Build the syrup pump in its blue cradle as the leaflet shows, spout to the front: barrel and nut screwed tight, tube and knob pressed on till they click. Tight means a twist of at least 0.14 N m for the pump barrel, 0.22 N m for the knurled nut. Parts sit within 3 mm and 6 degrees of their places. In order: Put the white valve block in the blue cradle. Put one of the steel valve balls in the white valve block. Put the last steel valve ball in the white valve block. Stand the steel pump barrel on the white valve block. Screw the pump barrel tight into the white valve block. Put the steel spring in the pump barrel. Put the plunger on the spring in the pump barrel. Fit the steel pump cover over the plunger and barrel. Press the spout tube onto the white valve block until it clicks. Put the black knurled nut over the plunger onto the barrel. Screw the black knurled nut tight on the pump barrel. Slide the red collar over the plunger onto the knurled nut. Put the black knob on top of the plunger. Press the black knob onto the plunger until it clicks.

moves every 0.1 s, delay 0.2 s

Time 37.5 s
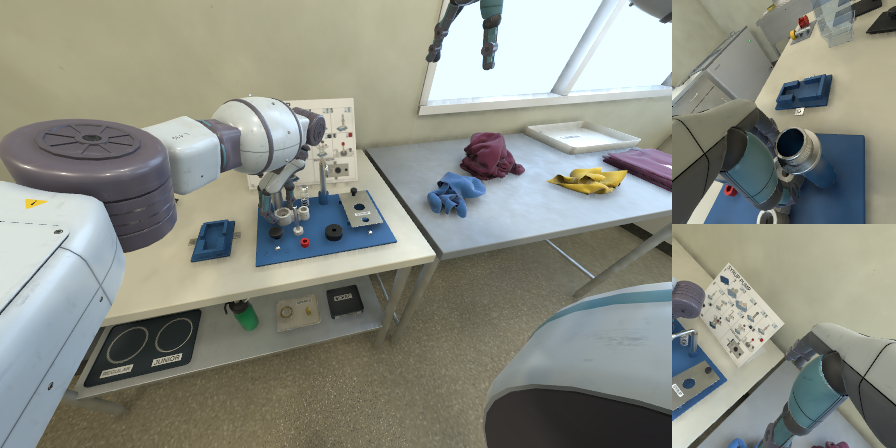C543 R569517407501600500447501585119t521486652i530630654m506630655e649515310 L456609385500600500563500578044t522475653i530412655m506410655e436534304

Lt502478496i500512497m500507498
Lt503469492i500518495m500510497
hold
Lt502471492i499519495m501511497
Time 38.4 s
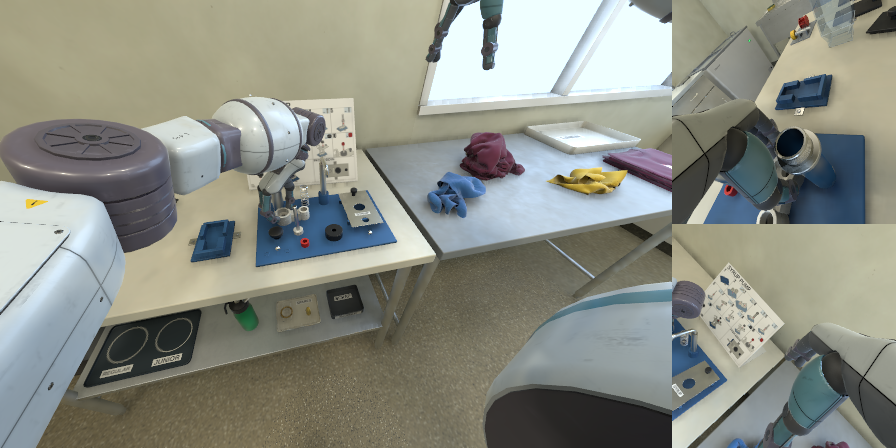C543 R569517407501600500447501585119t521486652i530630654m506630655e649515310 L456609385500600500563500578039t522473653i529414654m506411654e436534304

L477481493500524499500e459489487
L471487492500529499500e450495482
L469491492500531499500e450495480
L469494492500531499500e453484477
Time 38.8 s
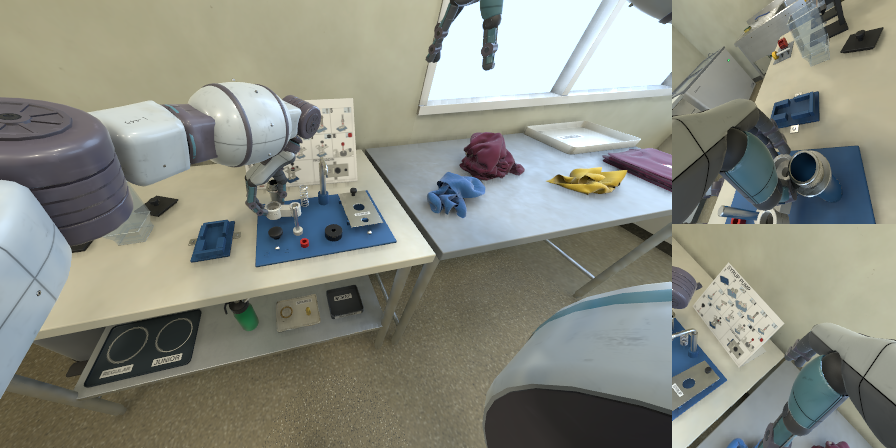C543 R569517407501600500447501585119t521486652i530630654m506630655e649515310 L449600383500600500580500560039t522473653i530414654m506411654e426529301

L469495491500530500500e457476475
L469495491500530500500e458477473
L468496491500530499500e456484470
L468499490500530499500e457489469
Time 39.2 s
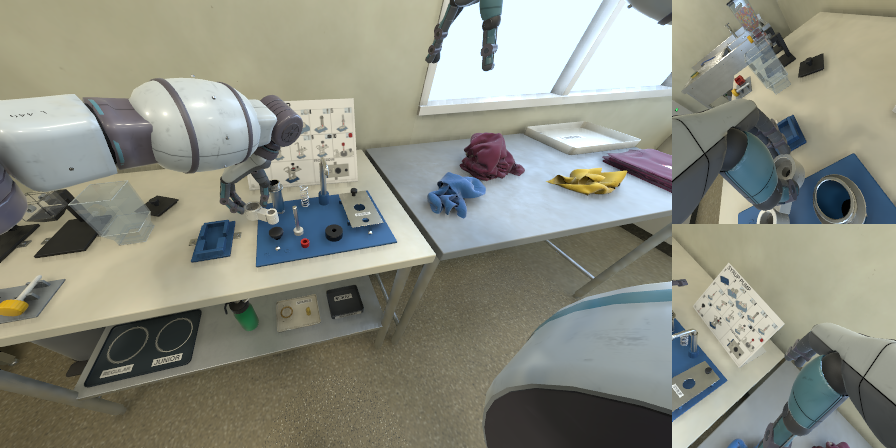C543 R569518407501600500447501585119t521486652i530630654m506630655e649516310 L436599379500600500598500519039t522473653i530414654m506411655e406523291

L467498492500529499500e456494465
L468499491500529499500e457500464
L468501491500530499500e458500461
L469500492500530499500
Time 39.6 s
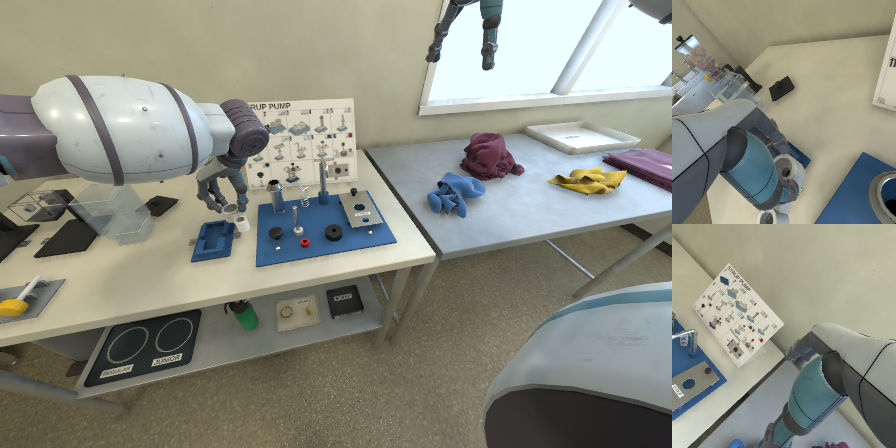C543 R569517407501600500447501585119t521486652i530630654m506630655e649515310 L423597376501600499597499475039t522473653i530414654m506411655e389517279

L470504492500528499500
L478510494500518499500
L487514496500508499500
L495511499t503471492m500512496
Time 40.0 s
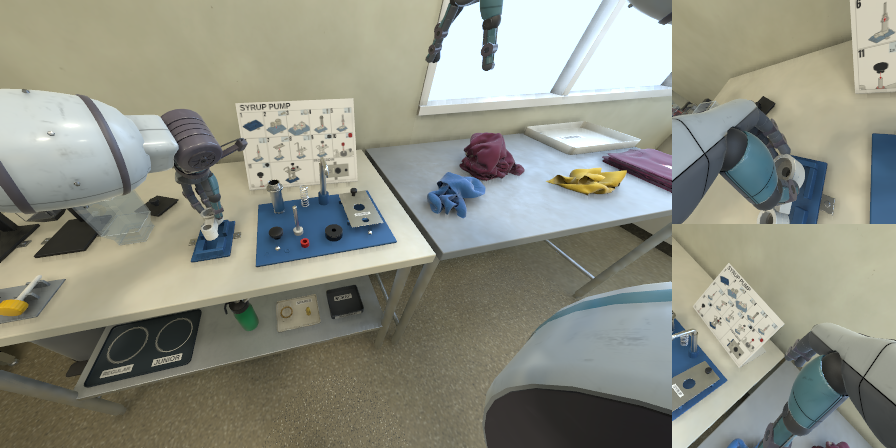C543 R569517407501600500447501585119t521486652i530630654m506630655e649515310 L410598373500600498578499438039t522473653i530414654m506411655e372518263

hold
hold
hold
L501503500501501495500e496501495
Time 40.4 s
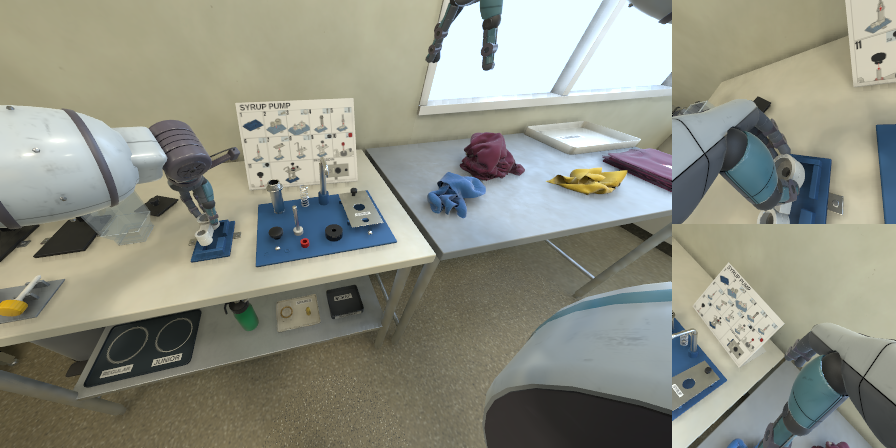C543 R569517407501600499447501585119t521486652i530630654m506630655e649515310 L408602372501600498576498435039t522473653i530414654m505412654e369521259

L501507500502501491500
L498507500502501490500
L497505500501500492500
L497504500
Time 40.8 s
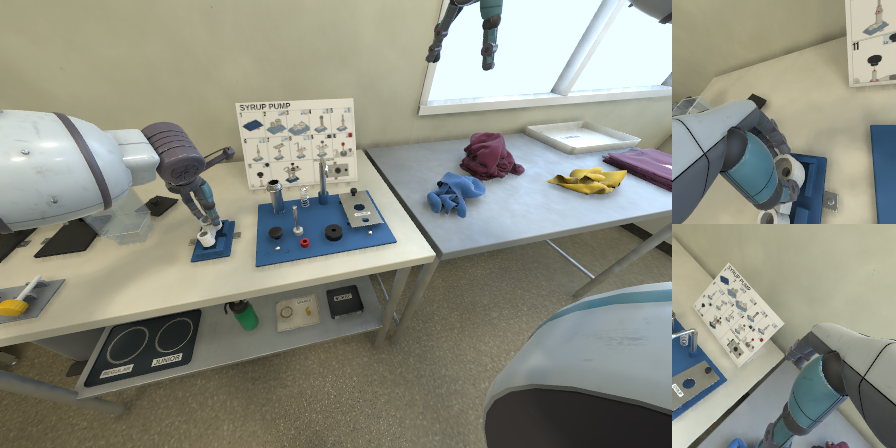C543 R569517407501600500447501585119t521486652i530630654m506630655e649515310 L408604372509600499575493435039t522473653i530415654m505412654e367522257

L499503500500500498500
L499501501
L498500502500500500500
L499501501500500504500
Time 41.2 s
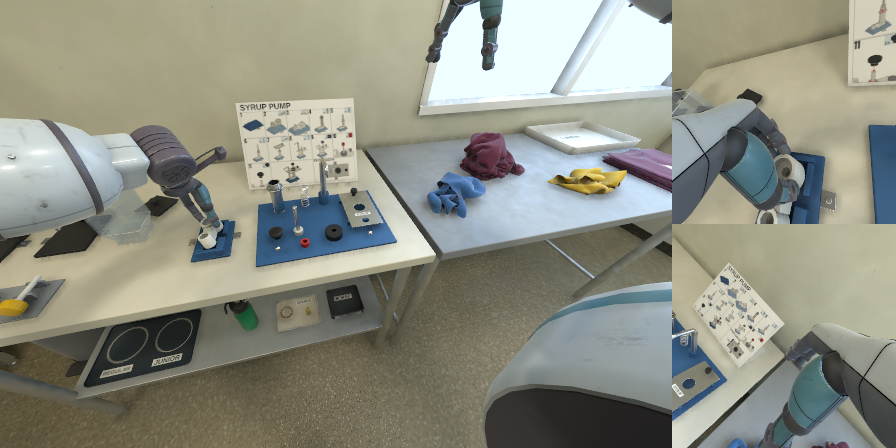C543 R569517407501600500447501585119t521486652i530630654m506630655e649515310 L408605372515599500574489434039t522473653i530415654m505412654e365525255

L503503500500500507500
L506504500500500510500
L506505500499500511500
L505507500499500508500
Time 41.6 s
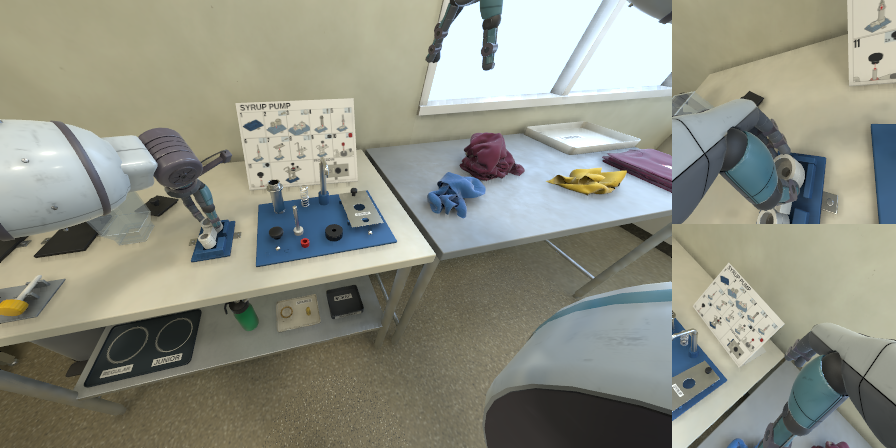C543 R569517407501600500447501585119t521486652i530630654m506630655e649515310 L408606372508600500575494434039t522473653i530415654m505412654e366525257

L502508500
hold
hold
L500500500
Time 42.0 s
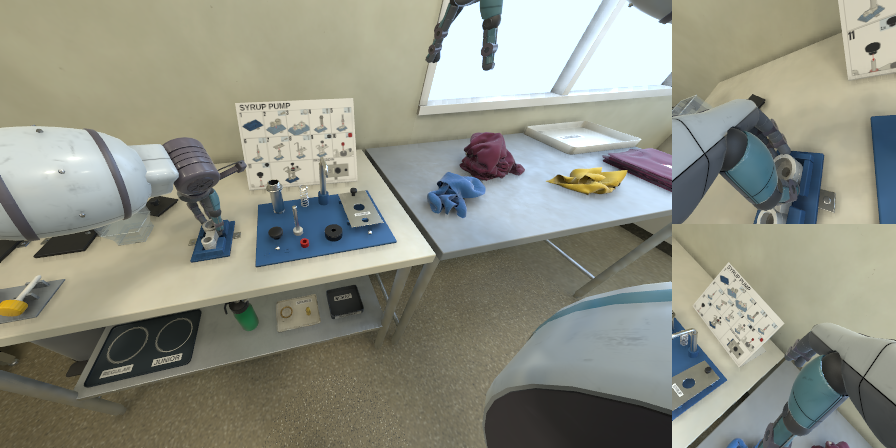C543 R569517407501600499447501585119t521486652i530630654m506630655e649515310 L409609372499600499575500434039t522473653i530415654m505412654e369524261

hold
Lt502478495i499514497m501508498
Lt501492499i500505499m500503499
Lt500501500i500499500m500499500
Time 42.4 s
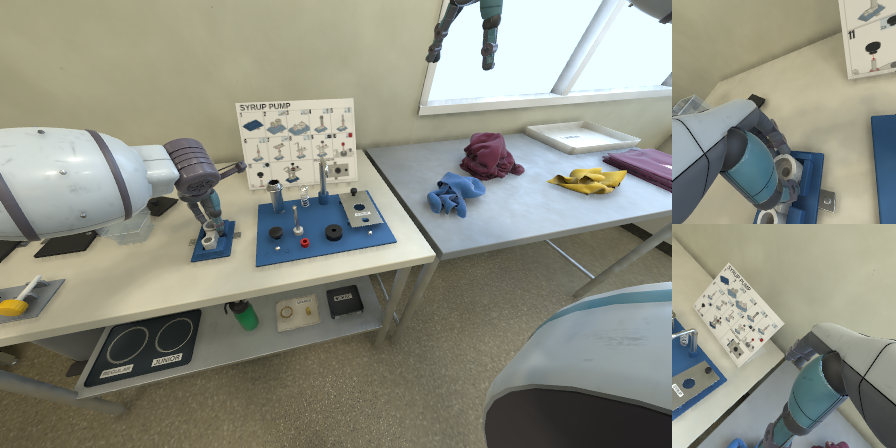C543 R569517407501600500447501585119t521486652i530630654m506630655e649515310 L409609372499600499575500434039t522473653i530415654m505412654e369525261

hold
Li500499500m500499500
Lt500500499m500499500
Lt500502500i500497500m500497500
Lt500506500i500492500m500493500
Lt500508500i500490500m500493500
Lt500505500i500493500m500496500
hold
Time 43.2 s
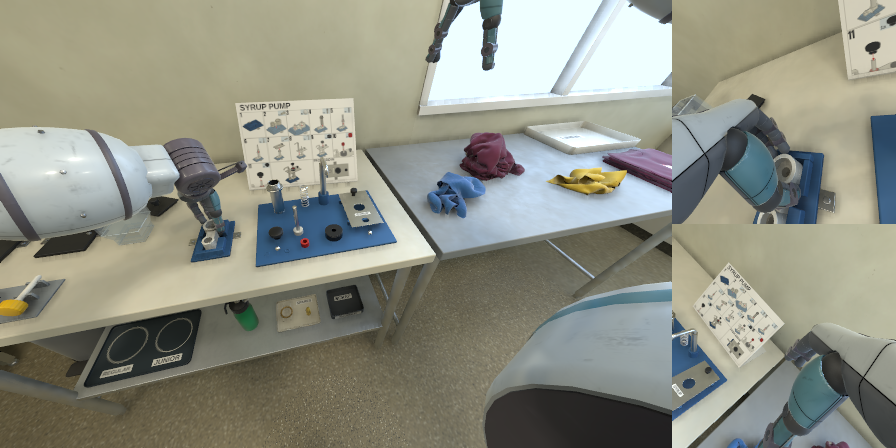C543 R569517407501600500447501585119t521486652i530630654m506630655e649515310 L409609372499600499575500434052t522479653i530407655m505405655e369525261

Lt500499500
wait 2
L500499500
L500495500e501493500
L500489499
L500483500
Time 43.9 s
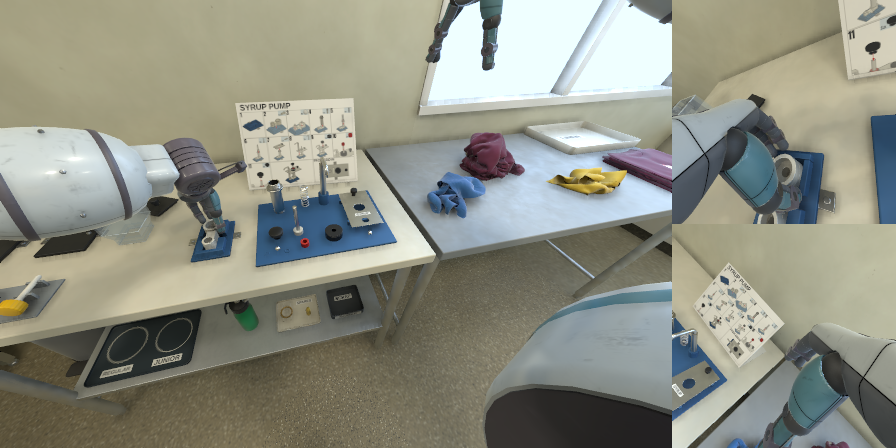C543 R569517407501600500447501585119t521486652i530630654m506630655e649515310 L409609372499600499575500434058t522481653i530403655m505403655e369525261

L500480499
L500480500501500499500
L500483500
L499490500
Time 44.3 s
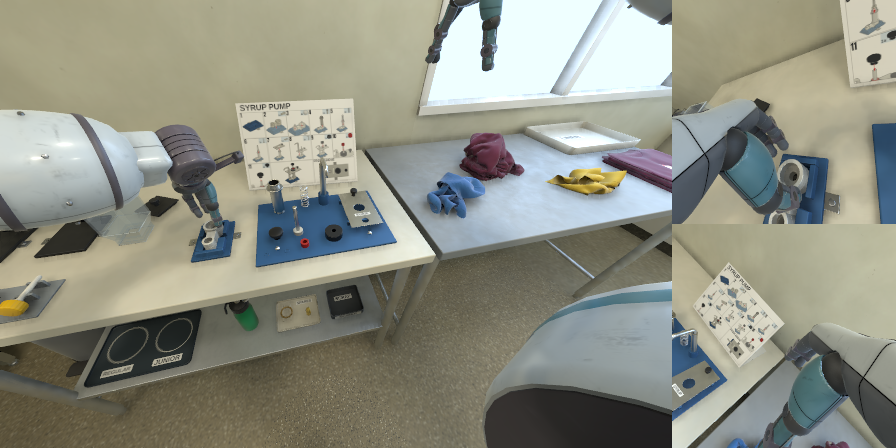C543 R569517407501600499447501585119t521486652i530630654m506630655e649515310 L409602372499600499575500434058t522481653i530403655m505403655e369521260

hold
L500500500
hold
hold
Lt500504501i499495501m501505498
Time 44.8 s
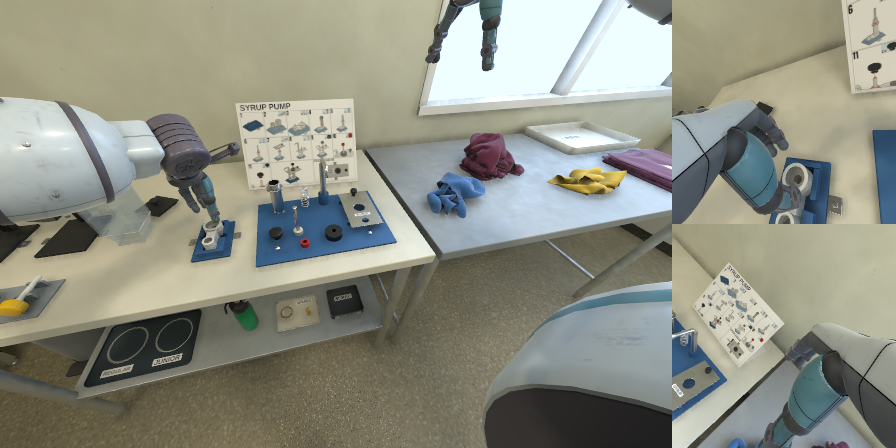C543 R569517407501600500447501585119t521486652i530630654m506630655e649515310 L409598372500600500575500434058t522481653i530403655m505403655e369519259

Lt499513502i496485502m501525485
Lt499524501i493475500m502535466
Lt500527498i493475497m502534450
Lt500520497i495484496m503519459
Lm502505476
